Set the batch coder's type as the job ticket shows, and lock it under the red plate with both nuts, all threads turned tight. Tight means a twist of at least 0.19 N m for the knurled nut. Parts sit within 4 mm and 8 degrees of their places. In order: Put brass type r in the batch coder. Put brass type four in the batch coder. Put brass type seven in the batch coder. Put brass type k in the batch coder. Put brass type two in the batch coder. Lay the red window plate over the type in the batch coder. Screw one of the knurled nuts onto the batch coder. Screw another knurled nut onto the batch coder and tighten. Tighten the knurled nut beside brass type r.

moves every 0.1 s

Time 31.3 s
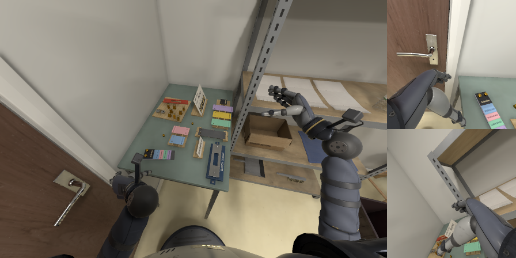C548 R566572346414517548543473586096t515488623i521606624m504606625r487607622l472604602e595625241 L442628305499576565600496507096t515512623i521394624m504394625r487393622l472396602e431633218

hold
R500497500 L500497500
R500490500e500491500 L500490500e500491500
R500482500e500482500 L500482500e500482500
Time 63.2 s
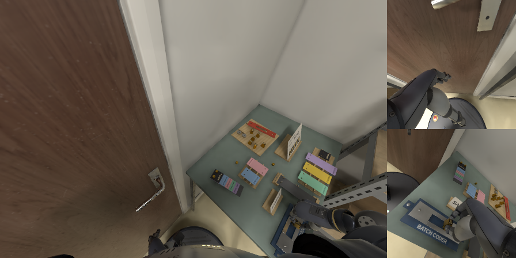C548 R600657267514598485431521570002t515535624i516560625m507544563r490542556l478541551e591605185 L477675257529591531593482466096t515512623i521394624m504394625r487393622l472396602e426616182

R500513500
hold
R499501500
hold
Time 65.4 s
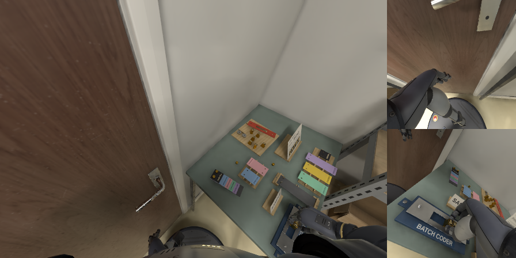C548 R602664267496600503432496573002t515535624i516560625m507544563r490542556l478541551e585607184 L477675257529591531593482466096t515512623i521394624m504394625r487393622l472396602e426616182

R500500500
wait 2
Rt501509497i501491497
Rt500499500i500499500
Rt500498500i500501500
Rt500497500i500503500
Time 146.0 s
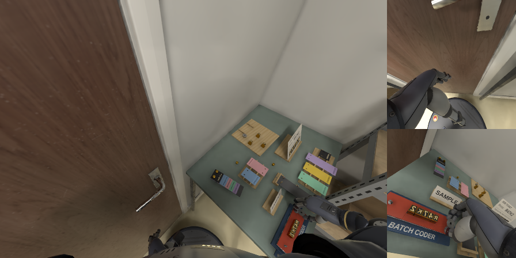C548 R612662277498600502444497583018t515530624i523562625m506564625r490543556l478542551e587614193 L477675257529591531593482466096t515512623i521394624m504394625r487393622l472396602e426616182

Rt501511497i500497499m500492497
Rt500510497m500493497
Rt500508498i500498499m500494498
Rt500503500i499499500m500498500
R499500499t500499500i499501500m500501500
R495500491501500500500t500498500i500502500m500502500
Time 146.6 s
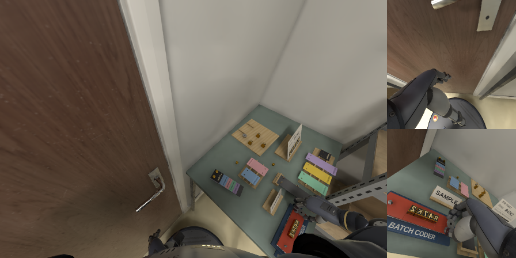C548 R612662277498600503444497583020t515529625i523563625m506566626r490543556l478542551e586614193 L477675257529591531593482466096t515512623i521394624m504394625r487393622l472396602e426616182

R494501485t500497500i500504500m500503500
R510500497i500504500m500501499
R526500514
R518500523
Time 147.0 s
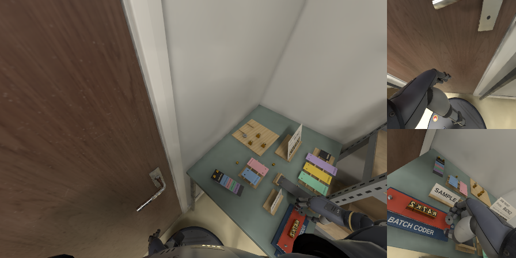C548 R617662278498600503444496583029t515526625i524572626m506570626r490543556l478542551e589614194 L477675258529590531592482466096t515512623i521394624m504394625r487393622l472396602e427616183

R499501520t500499500m499497499
R479500502m500499500r500500501l500499501e487505496
R469498484i500501500r500498504l500498503
R481498475r500499504l500499503
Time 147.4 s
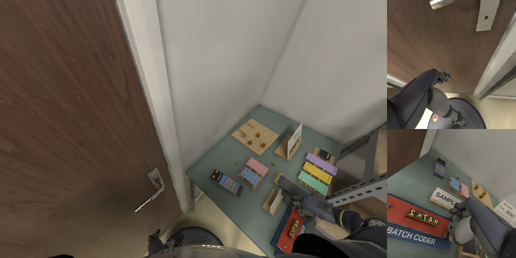C548 R608662277498600503444496583031t512522625i523567625m506568625r490542558l478541552e584615193 L477675257529591531593482466096t515512623i521394624m504394625r487393622l472396602e426616182

R500499479t506506499l500500503
R523501499t502502499r500500503l500500503
R533501519r500500503l500500503
R521501525t499499500r500500502
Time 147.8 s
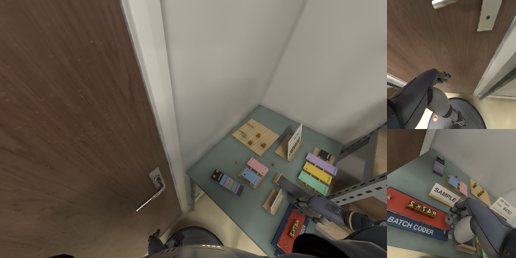C548 R617662278498600503444496583030t516526624i524572626m506570626r490542562l478541556e588613193 L477675257529591531592482466096t515512623i521394624m504394625r487393622l472396602e426616182

R498501519m500497499r500500502
R477499501i500498500r500500502l501500501
R469498484
R481499476r500500502
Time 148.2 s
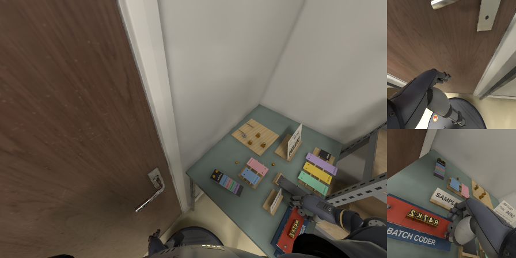C548 R609662278498600503444497583033t510520624i523568625m506568625r490542564l478541557e585614192 L477675257529591531593482466096t515512623i521394624m504394625r487393622l472396602e426616182

R502499480t506506500r500499501l500499501
R524500499t502502500r500499501
R533501518r500499501e525504523
R520501524l500500501
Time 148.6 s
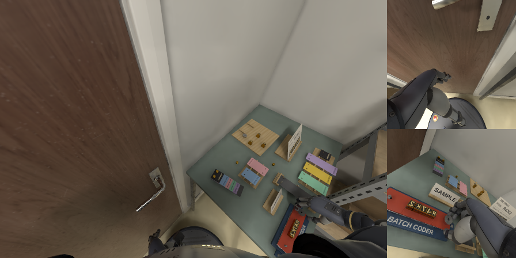C548 R617662278498600503444496583030t516525624i524572626m506569625r490540565l478540558e589613193 L477675257529591531592482466096t515512623i521394624m504394625r487393622l472396602e426616182

R497501519l501500501
R477500501
R470498484
R481499476l500499501
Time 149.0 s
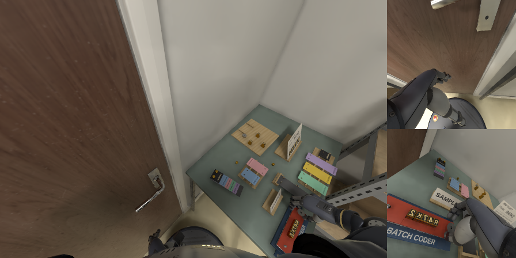C548 R609662278498600503444497583033t511520625i524568625m506568625r490540566l479540559e585614192 L476675257529591531593482466096t515512623i521394624m504394625r487393622l472396602e425616182

R501499480t505506500
R523500499t501502500
R533501518
R521501524
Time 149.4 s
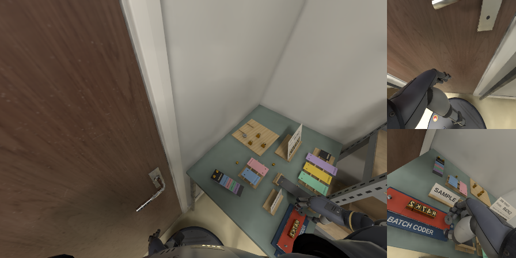C548 R617662278498600503444496583030t515525625i524572626m506569625r490540566l479539560e589613193 L477675257529591531592482466096t515512623i521394624m504394625r487393622l472396602e426616182

R498501519
R477500501
R469498483
R481499476e479496481
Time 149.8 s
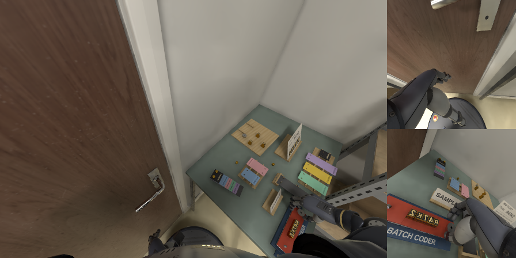C548 R608662277498600503444496582031t513522625i524568625m506568625r490540566l479539560e586613192 L477675257529591531593482466096t515512623i521394624m504394625r487393622l472396602e426616182

R501499480t505506499
R523500499t501502500
R533501518
R521501525
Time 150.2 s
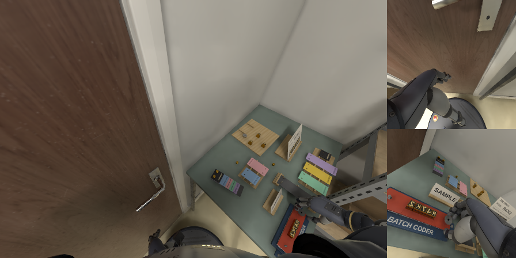C548 R616662277498600503443496582031t515526624i525572626m507571626r490540566l479539560e590613193 L477675257529590531592482466096t515512623i521394624m504394625r487393622l472396602e426616182

R498501519
R477500501
R469499483
R481499476
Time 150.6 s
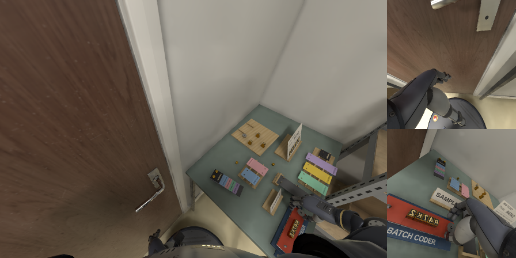C548 R608662277498600503444496582031t513522625i524568625m506568625r490540566l479539560e586613192 L477675257529591531593482466096t515512623i521394624m504394625r487393622l472396602e426616182

R501499480t506506499
R523500499t501502499
R533501518
R521501525t499499500
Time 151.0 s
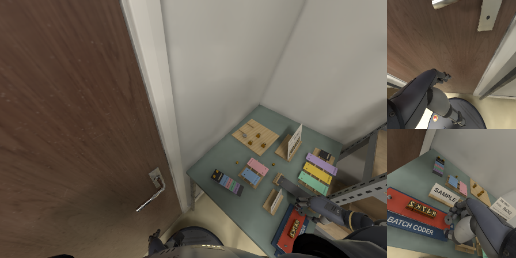C548 R616662277498600503443496582030t515526624i524572626m507571626r490540566l479539560e590612193 L477675257529590531592482466096t515512623i521394624m504394625r487393622l472396602e426616182

R498501519
R477500500e486505496
R469498483
R481499476t504502500
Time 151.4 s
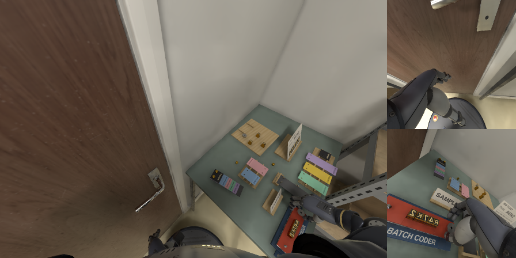C548 R608662277498600503444496583031t512522624i524568625m506568625r490540566l479539560e586613192 L477675257529591531593482466096t515512623i521394624m504394625r487393622l472396602e426616182

R502500480t506506500
R524501499t502502500
R533501518
R520501525t499500500
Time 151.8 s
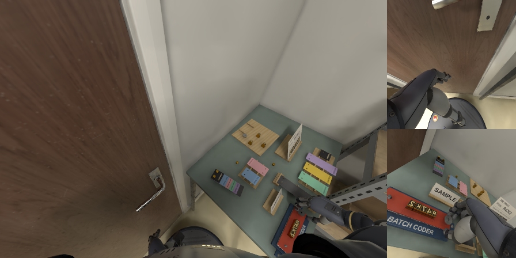C548 R617662278498600503444496583030t516525624i524572626m506569625r490540566l479539560e590612193 L477675257529591531592482466096t515512623i521394624m504394625r487393622l472396602e426616182

R498501519
R477499501
R469498484
R481499476
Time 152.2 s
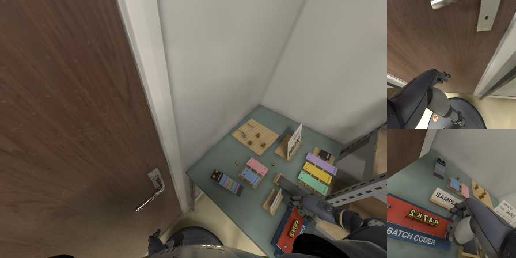C548 R608662277498600503444496583031t512522625i524568625m506568625r490540566l479539560e587613192 L477675257529591531593482466096t515512623i521394624m504394625r487393622l472396602e426616182

R501500480t506506499
R523501499t502502500
R533501518
R521501524
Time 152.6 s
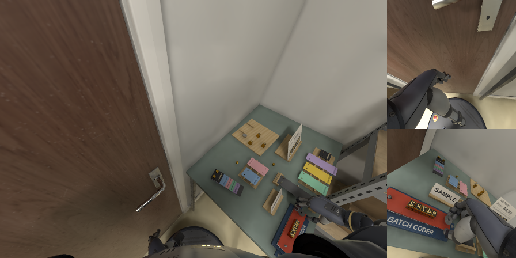C548 R617662278498600503444496582030t515525624i524572626m506569625r490540566l479539560e590612192 L477675257529591531592482466096t515512623i521394624m504394625r487393622l472396602e426616182

R498501519
R477499501e487504496
R470498485e477500484
R487499486e488498489
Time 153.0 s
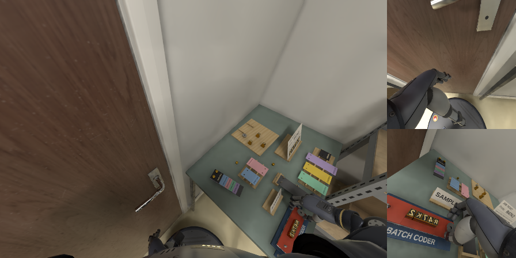C548 R609662278498600503444496583032t513521625i524568625m506568625r490540566l479539560e587613192 L477675257529591531593482466096t515512623i521394624m504394625r487393622l472396602e426616182

R508500496t505506499e504498501
R514501501e507499504
hold
Rt500499500
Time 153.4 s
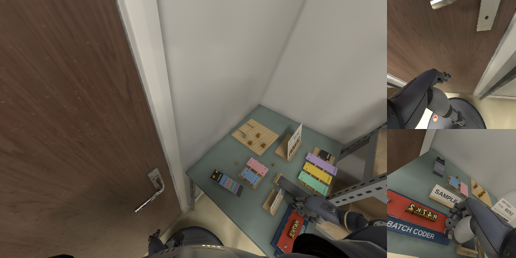C548 R612663277498600503444496583027t516526624i524568625m506568625r490540566l479539560e587613192 L476675257529591531593482466096t515512623i521394624m504394625r487393622l472396602e425616182

hold
hold
hold
hold
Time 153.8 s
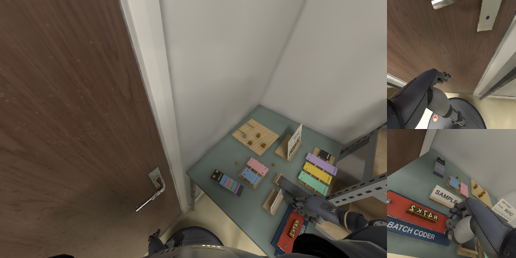C548 R612662278498600503444496583028t515525624i524568625m506568625r490540566l479539560e588613192 L477675257529591531593482466096t515512623i521394624m504394625r487393622l472396602e426616182

hold
hold
hold
R499500499
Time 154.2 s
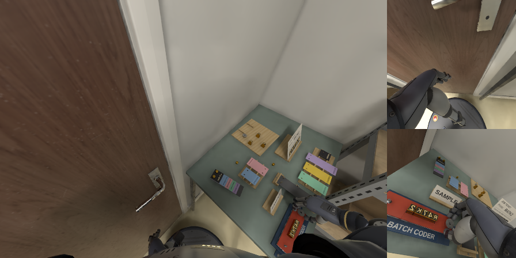C548 R612662278498600503444496583028t515525624i524568625m506568625r490540566l479539560e588613192 L477675257529591531593482466096t515512623i521394624m504394625r487393622l472396602e426616182

hold
hold
hold
R500500500
R497500494
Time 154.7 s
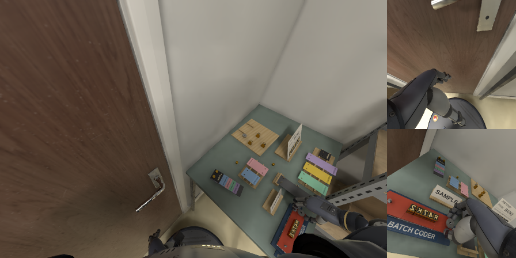C548 R612663277498600503444496583028t515525624i524568625m506568625r490540566l479539560e588613192 L477675257529591531593482466096t515512623i521394624m504394625r487393622l472396602e426616182

R492500485
R500499489
R520500507
R524500521
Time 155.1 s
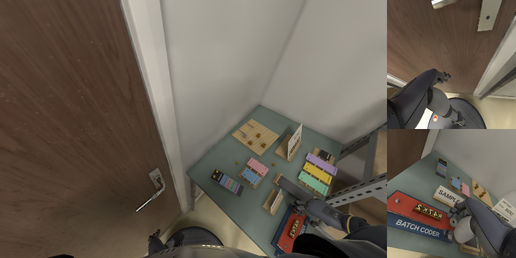C548 R614662276498600503444496582032t515525624i524569626m507574627r490540566l479539560e589612191 L477675258529590531592482466096t515512623i521394624m504394625r487393622l472396602e427616183

R509500524m499492498
R488501511m500498500
R471500492
R474498478m500501500
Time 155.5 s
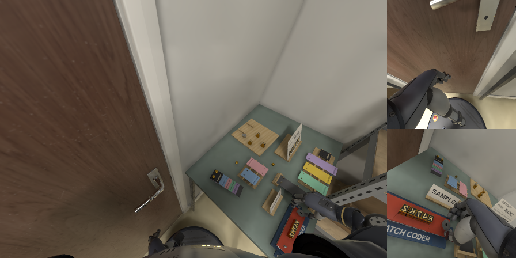C548 R612663280498600503444496583030t512523624i524568625m506567625r490540566l479539560e587613192 L476675257528591531593482466096t515512623i521394624m504394625r487393622l472396602e425616181

R490499475t505505500m500501500
R513500489
R532501510t500501500
R529501524
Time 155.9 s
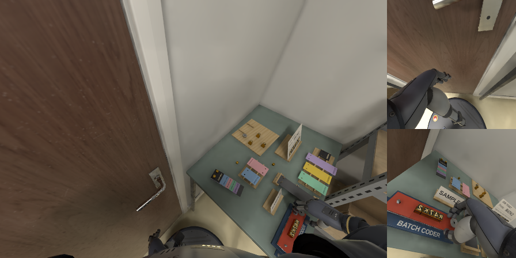C548 R614662276498600504444496582031t515525624i524569626m507574627r490540566l479539560e589611191 L477675258529590531592482466096t515512623i521394624m504394625r487393622l472396602e427616183

R509501524m499493499
R486500510m500498500e495506505
R470499491
R474499478
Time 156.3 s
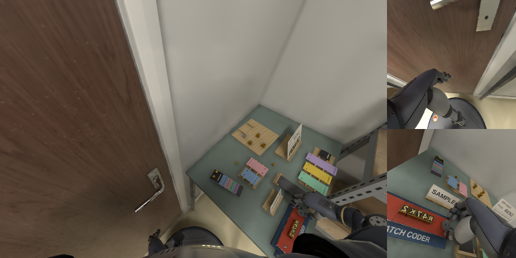C548 R611663279499600503444497583033t510521625i524568625m506568626r490540566l479539560e588613192 L476675257529591531593482466096t515512623i521394624m504394625r487393622l472396602e425616182

R490499475t506505500
R514500489
R532501510t501501500
R528501523m499499499
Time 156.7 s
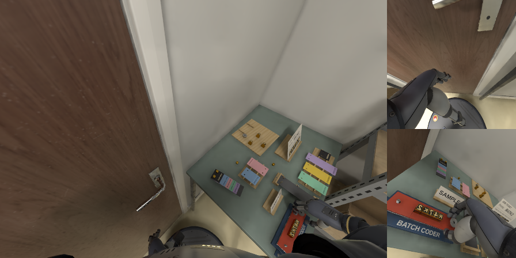C548 R614662276498600504444496582032t516525624i524569626m507574627r490540566l479539560e589611191 L477675258529590531592482466096t515512623i521394624m504394625r487393622l472396602e427616183

R509501523t499500500m499494498
R487500511
R471499491
R474499478
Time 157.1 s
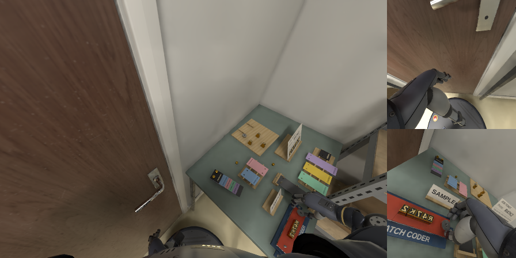C548 R611663279498600503444497583032t510521625i524568625m506568625r490540566l479539560e588612192 L476675257529591531593482466096t515512623i521394624m504394625r487393622l472396602e425616182

R490499476t506504500
R513500489t503503500
R531501510t501501500
R528501523
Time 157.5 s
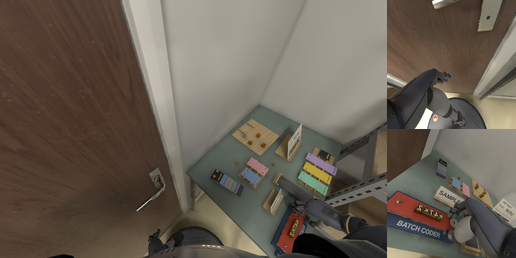C548 R614663276498600504444496582031t515525625i524569626m507574627r490540566l479539560e590611191 L477675258529590531592482466096t515512623i521394624m504394625r487393622l472396602e427616183

R509501524e512508519
R487500511i499496499e496507505
R471499491e481501487
R474499478
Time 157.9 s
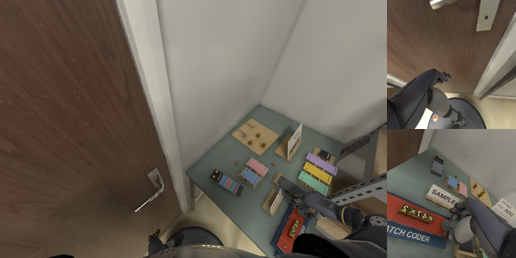C548 R611663279499600503444497583032t509521625i523568625m506568625r490540566l479539560e588612192 L476675257528591531593482466096t515512623i521394624m504394625r487393622l472396602e425616182

R490499475i500501500
R513499488500500500500
R531501510
R528501523
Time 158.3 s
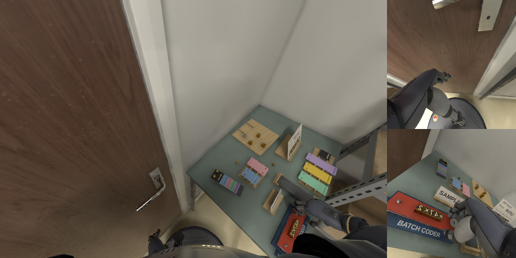C548 R614662276498600503443496582032t515525625i524570625m508574627r490540566l479539560e590611191 L477675258529590531592482466096t515512623i521394624m504394625r487393622l472396602e427616183

R510501524i500499500
R487501511i499495500
R471499491i500499500
R477498484
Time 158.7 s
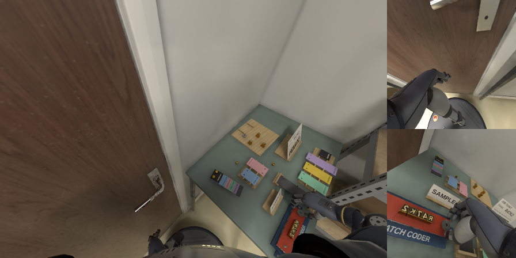C548 R611663279498600503444497582033t511521625i524568626m506568625r490540566l479539560e589612192 L476675257529591531593482466096t515512623i521394624m504394625r487393622l472396602e425616182

R499499491
R513500499
R511501502
hold
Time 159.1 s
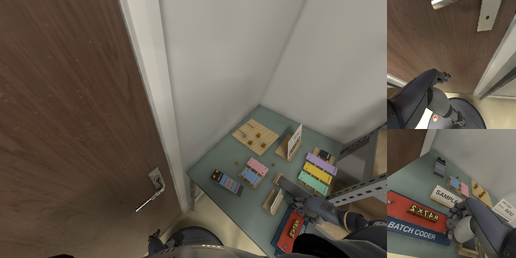C548 R612663277498600503444496583028t515525625i524569625m506568625r490540566l479539560e589611191 L477675257529591531593482466096t515512623i521394624m504394625r487393622l472396602e426616182

hold
hold
hold
R500490502t500497500i500503500m500503500
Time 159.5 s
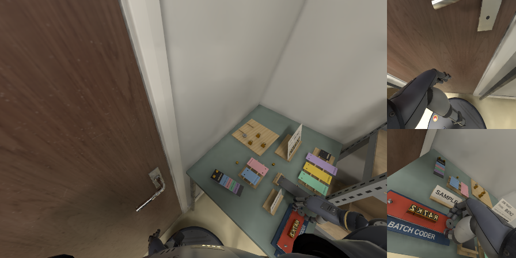C548 R613662277498600503444496583028t515525625i524569625m506568625r490540566l479539560e590611191 L477675257529591531592482466096t515512623i521394624m504394625r487393622l472396602e426616182

R499479505500499500500
R496469516500498500500i500502500
R491466529500497500500e521502520
R487476544500496500500e525507534
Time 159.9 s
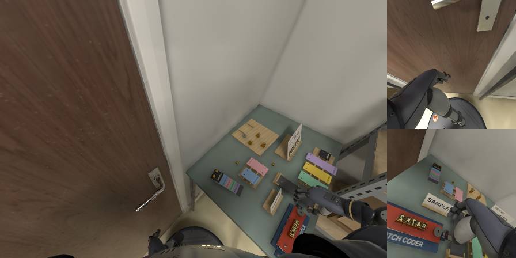C548 R610650285498600503441496581034t515522625i524571625m507571625r490540566l479539560e596610195 L477675258529591531593482466096t515512623i521394624m504394625r487393622l472396602e426616183

R485489554500495500500e527509544
R485496558500495501500e525508550
R484499559500496501500e521507554
R483501558500496500500e516506555
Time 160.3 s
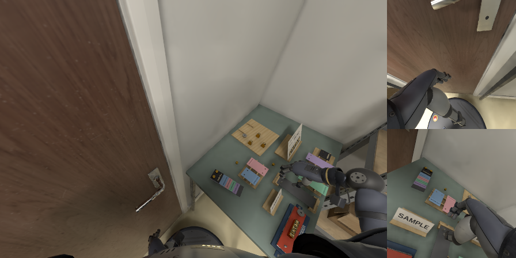C548 R603648309497600502436497576034t515522625i524571625m507571625r490540566l479539560e606614216 L477675257529591531593482466096t515512623i521394624m504394625r487393622l472396602e426616182

R483503558501495500500e510505556
R483506558501495500500e504504557
R484509558501495500500e498504557
R484511558501496500500e492503558
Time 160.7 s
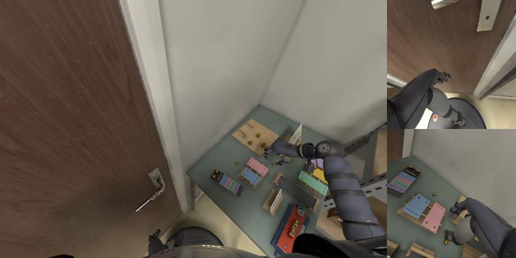C548 R597650331498600502431497572034t515522625i524571625m507571625r490540566l479539560e609615242 L477675257529591531593482466096t515512623i521394624m504394625r487393622l472396602e426616182

R483511558501496500500e487501558
R482510558501495500500e483498559
R483510557501495500500e479494559
R483510555501495500500
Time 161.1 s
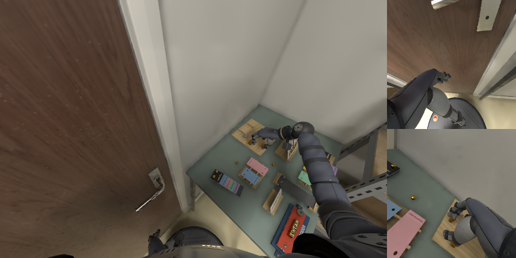C548 R591654357497600501426497567034t515522625i524571625m507571625r490540566l479539560e603614268 L477675257529591531593482466096t515512623i521394624m504394625r487393622l472396602e426616182

R484509552501496500500
R486508544501497500500
R488506535501497500500
R491505525501497500500
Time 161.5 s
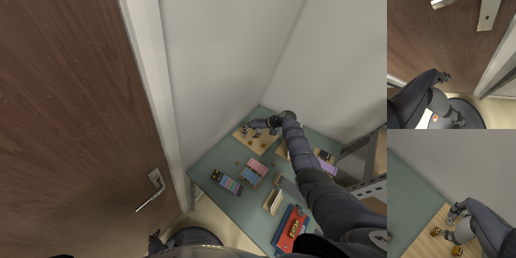C548 R585658379497600501422497562034t515522625i524571625m507571625r490540566l479539560e593606289 L477675257529591531593482466096t515512623i521394624m504394625r487393622l472396602e426616182

R493503517
R496502508
hold
hold
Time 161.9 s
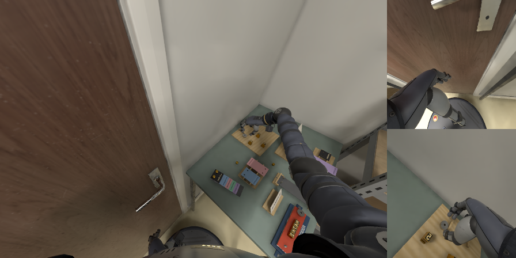C548 R583659384497600502421497561034t515522625i524571625m507571625r490540566l479539560e590602294 L477675257529591531593482466096t515512623i521394624m504394625r487393622l472396602e426616182

R500500500
hold
hold
hold
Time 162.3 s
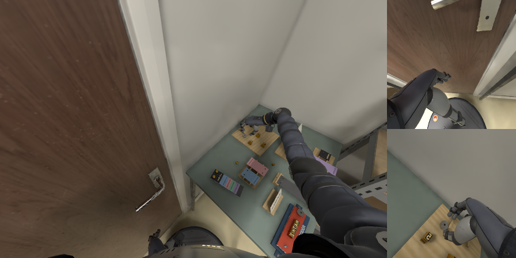C548 R583659384497600502421497561034t515522625i524571625m507571625r490540566l479539560e590602294 L477675257529591531593482466096t515512623i521394624m504394625r487393622l472396602e426616182

hold
R498507502
R497514503
R497517503
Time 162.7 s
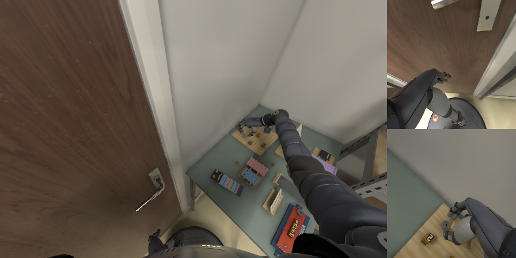C548 R582663385497600502421497561034t515522625i524571625m507571625r490540566l479539560e588602296 L477675257529591531593482466096t515512623i521394624m504394625r487393622l472396602e426616182

R499517502
R500512500
R500507499
R500503500
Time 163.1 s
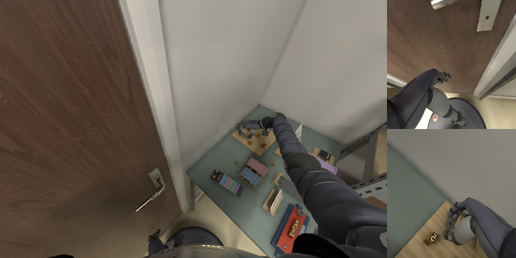C548 R582667385497600502421497561034t515522625i524571625m507571625r490540566l479539560e586600298 L477675257529591531593482466096t515512623i521394624m504394625r487393622l472396602e426616182

hold
hold
hold
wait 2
R501500500
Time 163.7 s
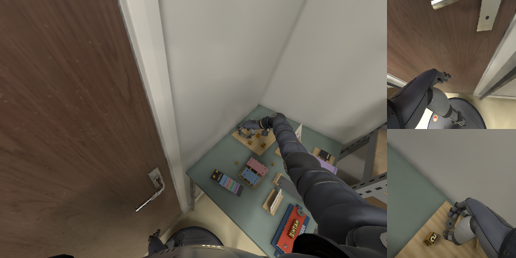C548 R582668385497600502421497561034t515522625i524571625m507571625r490540566l479539560e586600298 L477675257529591531593482466096t515512623i521394624m504394625r487393622l472396602e426616182

hold
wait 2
Rt500507500i500492500m500492500
Ri500489500m500489500
Ri500495500m500493500
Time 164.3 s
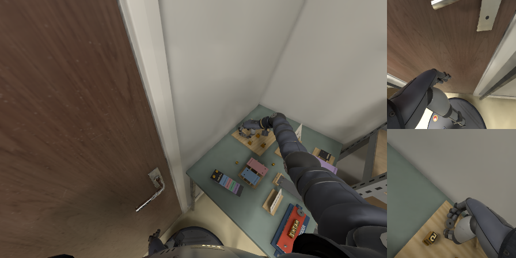C548 R582668385497600502421497561024t515527625i524565626m507565625r490540566l479539560e586600299 L477675257529591531593482466096t515512623i521394624m504394625r487393622l472396602e426616182

Rt500505500i500495500m500495500
Rt500506498i499499499m500499499l500500499
Rt501511497i499495499m499496498r500500497l501500498
R500500500t501516495i499494498m499494497l501500497
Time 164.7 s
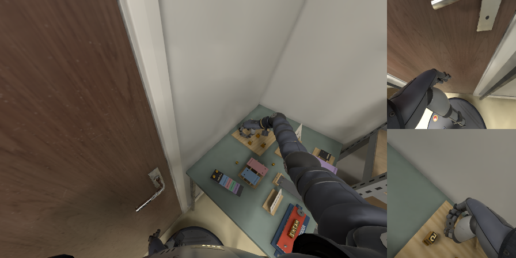C548 R582668385497600502421497561020t515528624i524564626m506564625r490540565l479539559e586600299 L477675257529591531593482466096t515512623i521394624m504394625r487393622l472396602e426616182

Rt501514496i499493498r500500497
R500493500t501514496i499492497m500493497r500500497l501500497
R500482500m500492497r500500497
R500475493500499500500t501512497i499493498m500494498l501500498
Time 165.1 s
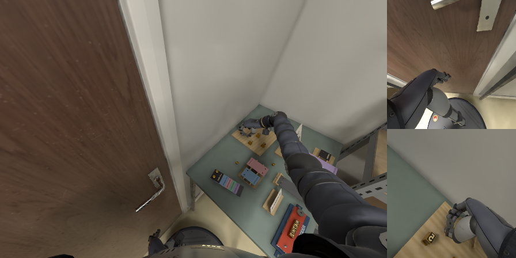C548 R582664385498600502421497561019t515529624i524563625m506563625r490540561l479539556e587601297 L477675257529591531593482466096t515512623i521394624m504394625r487393622l472396602e426616182

R500473479500497500500t500510498i499495499r500500497l500500498
R502476464500496500500t500511497i499494499l500500498
R502484451500496501500t501513496i499493498r500501497l500500498
R502491442500495501500t501515496i499492498m500493498l500501498
